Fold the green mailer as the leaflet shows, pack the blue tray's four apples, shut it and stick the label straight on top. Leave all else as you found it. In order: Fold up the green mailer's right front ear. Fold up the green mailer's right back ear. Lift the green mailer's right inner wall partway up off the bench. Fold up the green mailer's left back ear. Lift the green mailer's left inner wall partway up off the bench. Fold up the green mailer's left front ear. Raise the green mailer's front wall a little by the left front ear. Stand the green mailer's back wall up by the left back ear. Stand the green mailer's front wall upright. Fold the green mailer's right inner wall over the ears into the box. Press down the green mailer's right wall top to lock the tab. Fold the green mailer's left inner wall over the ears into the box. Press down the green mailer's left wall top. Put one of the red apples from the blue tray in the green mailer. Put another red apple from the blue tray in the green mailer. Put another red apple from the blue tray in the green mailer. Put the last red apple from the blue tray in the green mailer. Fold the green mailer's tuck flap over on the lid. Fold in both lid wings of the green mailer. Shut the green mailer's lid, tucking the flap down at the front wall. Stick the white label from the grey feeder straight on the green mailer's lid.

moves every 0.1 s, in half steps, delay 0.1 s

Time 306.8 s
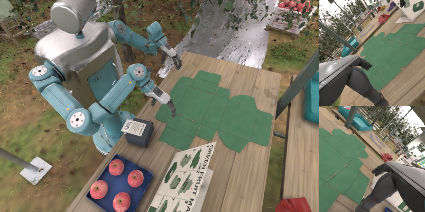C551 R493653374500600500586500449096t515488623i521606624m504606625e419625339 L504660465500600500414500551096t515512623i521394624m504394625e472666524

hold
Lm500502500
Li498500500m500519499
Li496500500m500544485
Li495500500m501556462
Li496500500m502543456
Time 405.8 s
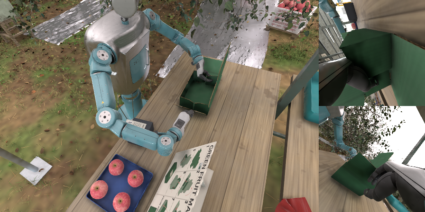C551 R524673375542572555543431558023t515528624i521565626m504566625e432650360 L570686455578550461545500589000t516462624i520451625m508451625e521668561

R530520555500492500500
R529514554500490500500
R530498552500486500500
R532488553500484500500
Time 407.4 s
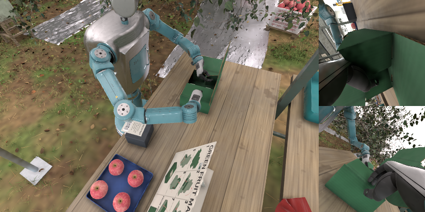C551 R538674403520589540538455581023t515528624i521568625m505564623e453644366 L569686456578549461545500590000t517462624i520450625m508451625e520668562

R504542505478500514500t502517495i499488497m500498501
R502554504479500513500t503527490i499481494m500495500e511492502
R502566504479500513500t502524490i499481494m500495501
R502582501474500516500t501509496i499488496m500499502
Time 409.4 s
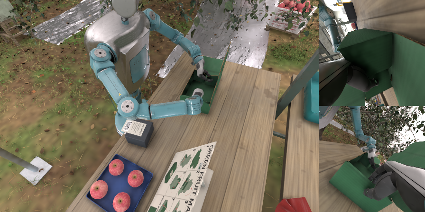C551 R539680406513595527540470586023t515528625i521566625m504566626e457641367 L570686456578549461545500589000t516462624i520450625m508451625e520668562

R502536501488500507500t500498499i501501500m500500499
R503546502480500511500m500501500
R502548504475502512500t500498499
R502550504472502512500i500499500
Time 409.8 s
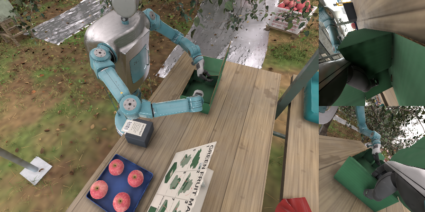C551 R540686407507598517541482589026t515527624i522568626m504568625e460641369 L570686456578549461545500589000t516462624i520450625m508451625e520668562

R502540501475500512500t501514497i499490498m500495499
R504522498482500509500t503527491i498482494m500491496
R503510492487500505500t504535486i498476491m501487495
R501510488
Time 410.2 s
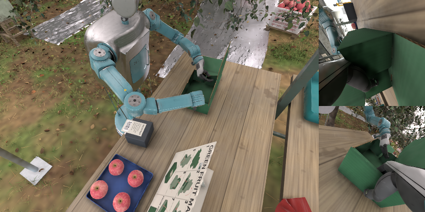C551 R540692407501600503542497591024t515528624i521567625m504567625e463639371 L570686456578549461545500589000t516462624i520450625m508451625e520668562

R499510487
R501508488i500481493m500492497
R502504497t503526489i500484494m500494499
hold
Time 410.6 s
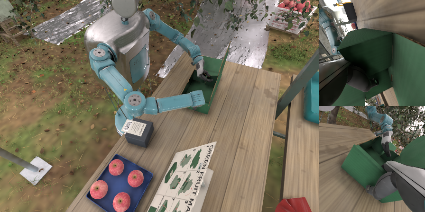C551 R539693405499600500542501591004t516539621i520558623m505559622e463639371 L570686455578549461545500589000t516462624i520450625m508451625e520668562

R502502501495500504500i499483493m500493498
R503506502485500507500t502525488i500481492m500491496
R505506503480500508500
R504508505479500510500
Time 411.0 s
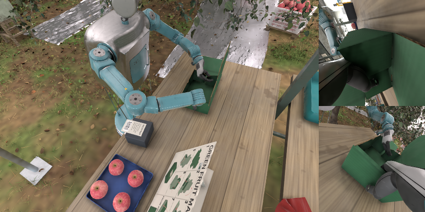C551 R539693405497600493542508590004t516539622i524557623m505558623e465637372 L570686456578549461545500589000t516462624i520450625m508451625e520668562

R502508504484500509500t501527487i494484493
R499508502
R498508499498498503500
hold
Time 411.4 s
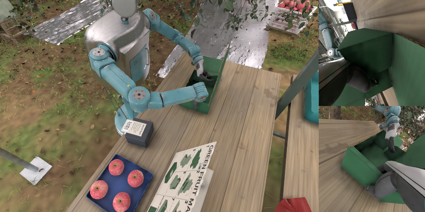C551 R539693405492598484542517589004t516538622i524556623m505557622e468635374 L570686456578549461545500589000t516462624i520450625m508451625e520668562

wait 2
Rt502525488i497486494m500493497
Rt500519493i497490497m500495499
Rt500514495i498493498m500497499
Rt499511496i499495499
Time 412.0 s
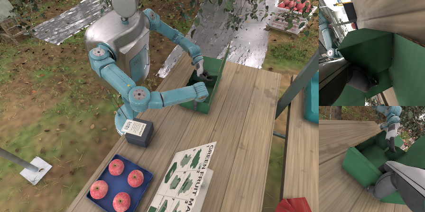C551 R539693405492598484542518589005t516538623i521557624m504557623e468635374 L570686456578549461545500589000t516462624i520450625m508451625e520668562

R501508498t499509497i499496499m500498499
Rt499508498i499497499
Rt499506498
Ri500497499
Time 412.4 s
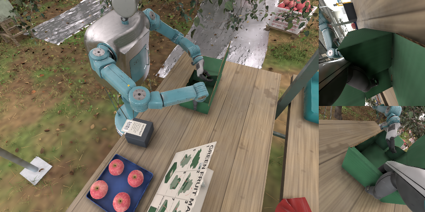C551 R539693405492598484542518589006t515537623i521558624m504558623e468635374 L570686456578549461545500589000t516462624i520450625m508451625e520668562

Rt499505498i500498499m500499499
R499506497507500497500t499503499i500499500m500499500
R495504497518502491500t500501500i499500500m500500501e476512481
R493502495524502490500t500499500i500501500m500501500
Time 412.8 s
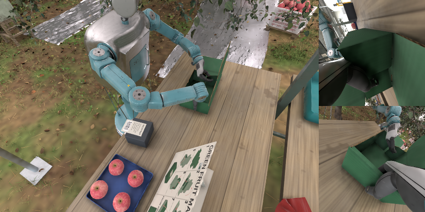C551 R539693405493599487542515590007t515537623i521558624m504558623e466636372 L570686456578549461545500589000t516462624i520450625m508451625e520668562

R495498497520502492500t501498500i500502500m500502500
R499484497516500491500t500497500i500502500
R501464498515500493500t500497500i500503500m500503500
R501448498516500494500t500497500
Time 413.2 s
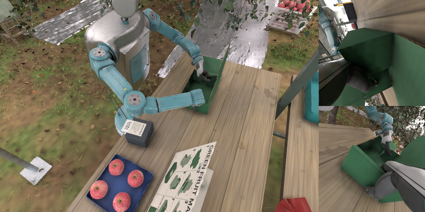C551 R539691405500600501543499590011t515534623i521560625m504560623e461638369 L569686455578549461545500589000t516462624i520450625m508451625e520668562

R499440497517500492500t500496501i500503501m500503501
R499436497518500491500t500496501
R501434496518500491500i500502501m500502502
R499440504524500490500m500502501e485492487
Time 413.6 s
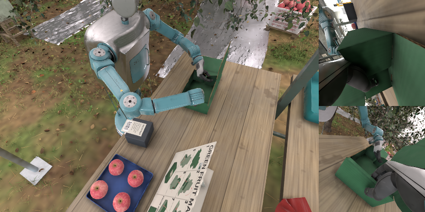C551 R539678405506599513543486589019t515530624i521564625m504563624e458636366 L569686455578549461545500589000t516462624i520450625m508451625e520668562

R497450522531500487500t500499500
R496456534533500484500
R496460538535500485500
R499470530528500488500
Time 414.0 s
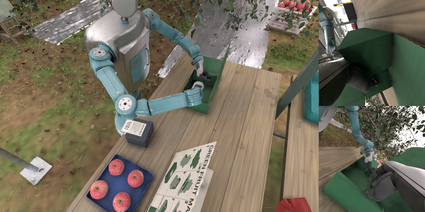C551 R538668409514594531541466585021t515529624i521564626m504565625e455637365 L569686455578549461545500589000t516462624i520450625m508451625e520667562

R500486514
Ri501501499
hold
Ri500501500
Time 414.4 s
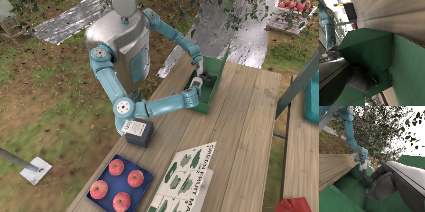C551 R538663414520589542538454580021t515529624i521565625m504565625e453640365 L569686455578549461545500589000t516462624i520450625m508451625e520668562

R502502501
hold
R502504501
R502504504
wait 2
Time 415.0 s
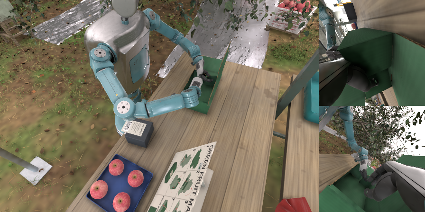C551 R538664414519589542538454580021t515529624i521566625m504565625e453641365 L569686455578549461545500589000t516462624i520450625m508451625e520668562

hold
Rt505501501i501504501m500501501
Rt527512498i502525501m500513504
Rt546532486i503550492m500546503
Rt546549469i504564477m500565493
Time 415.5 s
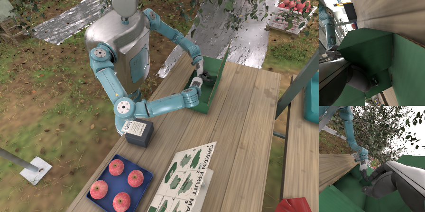C551 R538664414519589542538454580031t540539623i523589626m504581630e453641365 L569686455578549461545500589000t516462624i520450625m508451625e520668562

Rt523558457i504550475m500569476
Rt496550460i502526483m501543477
Rt487530475i501510492
Rt488512491i501507493m500509491
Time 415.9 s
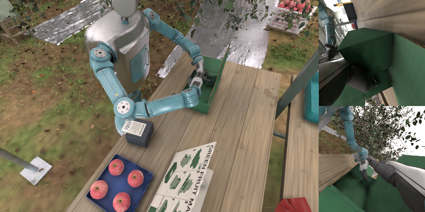C551 R538664414519589542538454580030t565597578i526638603m504647609e453641365 L569686455578549461545500589000t516462624i520450625m508451625e520668562

Rt494503499
R500518500t498501501m500504496
R500548500
R498572499
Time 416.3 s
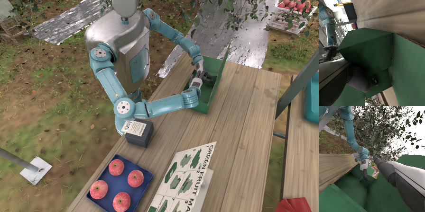C551 R538666414519589542538454580030t556604574i527643597m504653602e453641365 L569686455578549461545500589000t516462624i520450625m508451625e520667562

R498580499500502500500e492532509
R500580500t497501500e493530510
R499578502t496502500e495532514
R499568502t497501500e497530515
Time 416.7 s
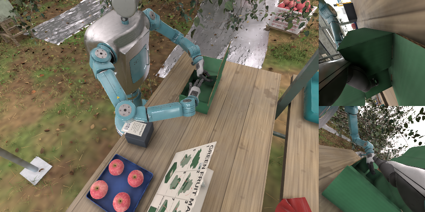C551 R538684415520589542539454580029t554604575i527644597m504653602e451650368 L569686455578549461545500589000t516462624i520450625m508451625e520668562

R500550500t501500500e498520511
R501534498
R501526498t502499500
R499532497
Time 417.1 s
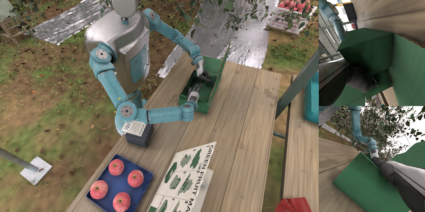C551 R538690415520589542539454579029t555604574i527644597m504653602e452652370 L569686456578549461545500589000t516462624i520450625m508451625e520668562

R498538499t501499500
R498546499500500500500t502499500
R498552499
R496556499t501499501
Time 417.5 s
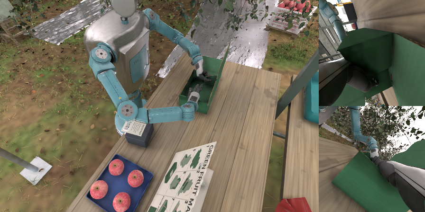C551 R538691415519589542540454579029t554605574i527644597m504653602e452652370 L569686456578549461545500589000t516462624i520450625m508451625e520668562

R504504498500500500500 L505504496500500500500
R505504496500500500500
R507506500
Rt500500501
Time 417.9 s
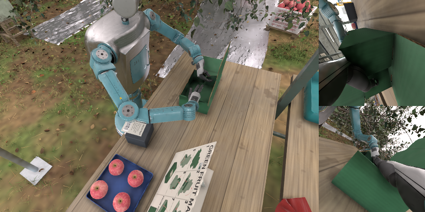C551 R539691414518590540541456580030t556604574i527644597m504653602e453652370 L569686455577550461545500589000t516462624i520450625m508451625e521668561

R500508500
R500508500503500499500
Rt499500500 Lt503472487i499519490
R500512500503500499500t501500500 Lt501488496i500508497m498504498
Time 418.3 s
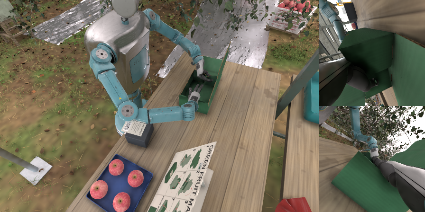C551 R538691414519589541541455579030t556603575i527644597m504653602e452652370 L569686455577550461545500589000t516462624i520450625m508451625e520668561

R497518501502498497500t500500499 L500504500t500501500i500499500m500499500
R494524501502498497500 Lt500501500
R494528501503498495500 Lt500501500i499499500m501498500
R493530500t500500501 L501504498t500501500i500498500m501498500
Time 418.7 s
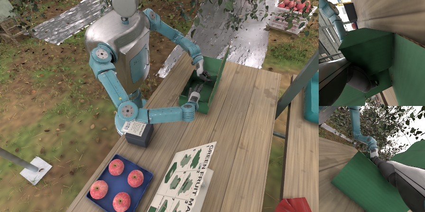C551 R539691414520588542539453579029t554605574i527644597m504653602e452653370 L569686456578549461545500589001t517465624i520448625m508449625e520668562

Rt500500501 L501500498500500500500t500504500i500493500m501494500
Rt501500501 L495478507505498511500t499510500i500488500m499491500
Rt502499500 L486448517510494524500t498512500i500488500m498487501
Rt503499500 L481430521515492532500t499508500m498491500
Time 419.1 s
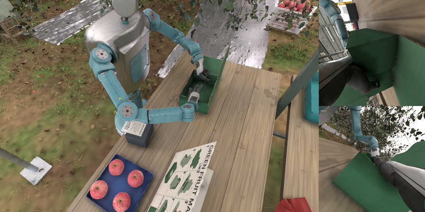C551 R538691414520588542539453579029t553605574i527644597m504653602e452653370 L567681457574557464543501590018t516473624i520439625m507440625e523665562

L480428523515492535500t499501500
Rt504498500 L485434529512494535500t500497500i501498500m498498500
Rt503498501 L494440537508496537500t500496500
L506454545501500537500
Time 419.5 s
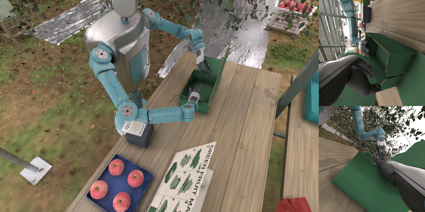C551 R538691414520589542539453579029t555604574i527644597m504653602e452653370 L563668464558577473538503592024t515473624i521434625m505434625e530656562

L518466551494502537500
L530480559488502535500
L538492562484504535500
L541500564480506533500
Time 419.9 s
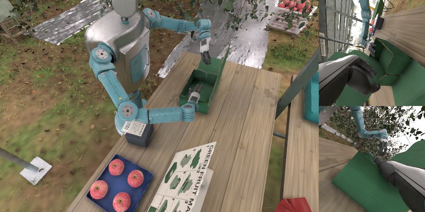C551 R538691414519589542540454579030t556604575i527644597m504653602e452653370 L567663475539586468537517591023t515472624i521434625m504434626e529651568

Rt502499500 L544502564479506531500
L544504564479504531500
L544504564480504533500
L544504564480506533500
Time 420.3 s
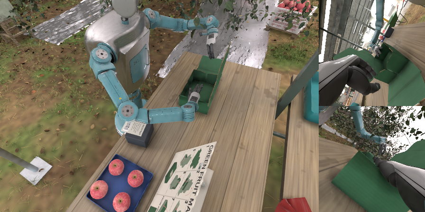C551 R538691414519589542540454579030t555604574i527644597m504653602e452653370 L576663490515586451533542584023t515472624i521434625m504434626e526652573

Rt502499500 L544504564481506531500
L544508564480504530500
L542516563480504530500
Rt501500500 L536540551482504529500
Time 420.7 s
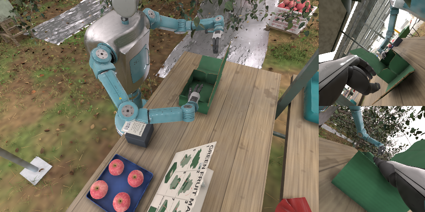C551 R538691414519589542540454579030t554604574i527644597m504653602e452653370 L582663502497579439526559576023t515472624i521434625m504434626e528652570

L530566537486504524500
Rt502499500 L517588514492504516500
Rt503498501 L503602492497502508500
L496580485
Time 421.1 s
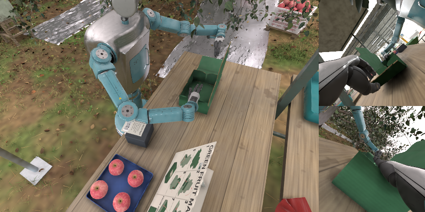C551 R538691414520589542540454579029t554605574i527644597m504653602e452653370 L586680507484571431518571568023t515472624i521434625m504434626e534652556

L497538491
hold
hold
L496496488
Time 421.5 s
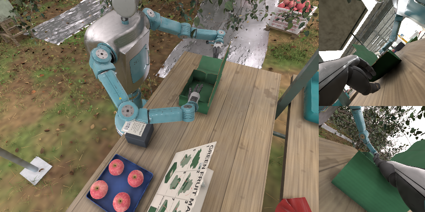C551 R538691414519589542540454579030t555604575i527644597m504653602e452653370 L586684506484571432518570569023t515472624i521434625m504434626e534653554

L487490477
L482480463
L478474454500502500500
Rt502499500 L477478445500506500500e488510507
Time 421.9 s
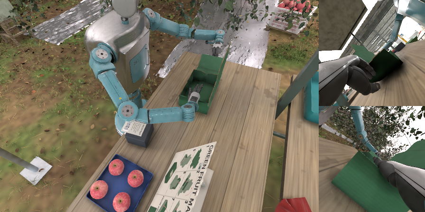C551 R538691414519589542540454579030t555604575i527644597m504653602e452653370 L582681500483572432519570569023t515472624i521434625m504434626e530658558

L476488443500506500500
L475500441500506500500
Rt503498500 L475508441499508502500
L476500443499508502500m499500499
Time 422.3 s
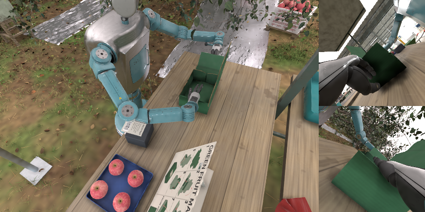C551 R538691414519589542540454579030t554604574i527644597m504653602e452653370 L577679489481572433522569569023t515472624i521434625m504434626e529659558

Rt504498500 L478488444500510500500
Rt505498500 L477480445501510498500
L477476445500512500500
Rt504499500 L476480443500512500500m500498501
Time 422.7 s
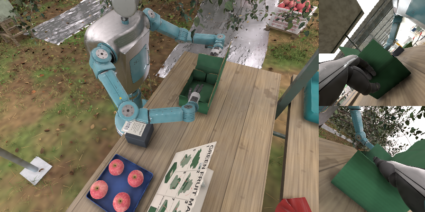C551 R538691414519589542540454579030t555604574i527644597m504653602e453653370 L572676478476572435527570567022t515472624i521434625m504435624e529661553

Rt502499500 L477484441500512500500
Rt500500499 L476496443502508501500m501498501
Rt498501499 L477504445503506499500
L484508460508504496500m501500500
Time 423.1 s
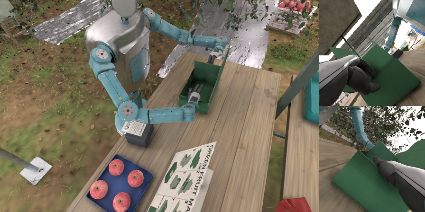C551 R538691414519589542540454579029t554604573i527644597m504653602e453653370 L567674466471572437532569565019t515472624i521439624m504437624e531661544

Rt501500500 L487512469515502493500i500494502m500496502e505492496
L492514480521500490500i500491503m500494503
Rt500499501 L493514485527500489500i500489503m500493503
L492520483528500488500i500488503m500492504
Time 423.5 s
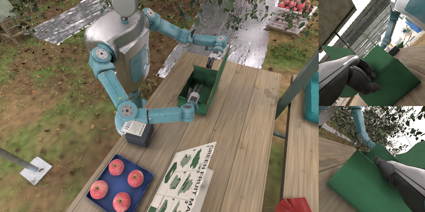C551 R538691414520589542539453579029t555605572i527644597m504653602e452653370 L565674463475580445535560572017t515472624i521441623m504438623e532659544

L492524483525500488500i500487503m500492504
Rt502498502 L492530483526500491500i500485503m500491504
Rt496501501 L494536484526502491500t500499500i500490503m500495503
Rt502499501 L494542484527502489500t500495499i500496502m500497502
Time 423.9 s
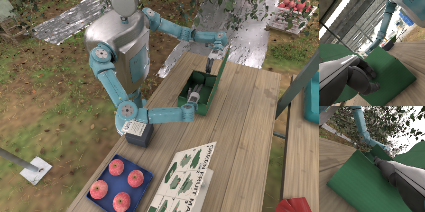C551 R538691414520589542539453579030t554604574i527644597m504653602e452653370 L565674463483590460540543581018t515472624i521441623m504437623e535655545

Rt497502500 L493550485526500491500t501489497i500501500m500500501
Rt502499501 L495560487524500493500t501482495i500504499m500502501
Rt499500500 L495570489523500494500t501484495i500502500
Rt498500500 L497586491527500492500t500495498i500496502m500498504
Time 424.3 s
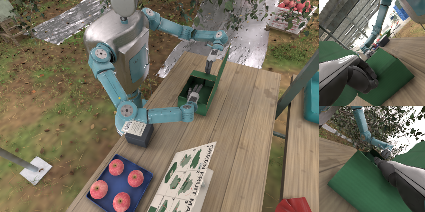C551 R537691414520588542539453579029t552605574i527644597m504653602e452653370 L564675461489595470543531585000t515460621i520450619m505442618e536653543

R507506497500500500500t499500500 L507506497500500500500t500505502i500489506m499495506
Lt500510503i501484507m499494507
Rt502499500 L503506495497500505500i501484506m500493505
Li501485504m500491505
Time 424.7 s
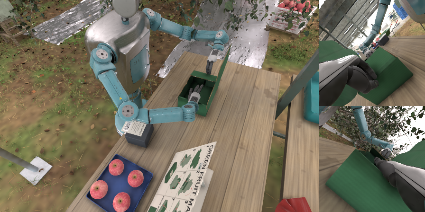C551 R538691413519589541539455580029t551605574i527644597m504653602e452653370 L566674461489595470543532585007t515466624i521446622m504442621e537653543

R499506502503500499500t502499500 Li501484504m500490505
Rt502500501 Li501484504m499491506
Rt499501500 Lt500501500i501485503m499492505
R500506500t500500501 Li500489502
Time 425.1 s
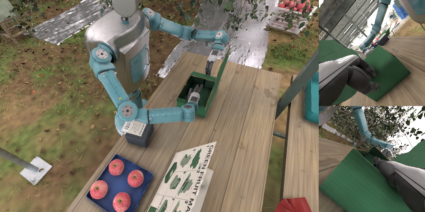C551 R538691414519589542539454580030t554604574i527644597m504653602e452653370 L565674461489595470543531585021t515470625i521434626m504434626e537653543

Rt497500500 Lm500497501
Rt496501500 Lt500501500i500493501
R485502483501502498500 L499510497495502507500t500503500i500491500m500496500
R467500460502504497500t499501500 L499510497487504515500
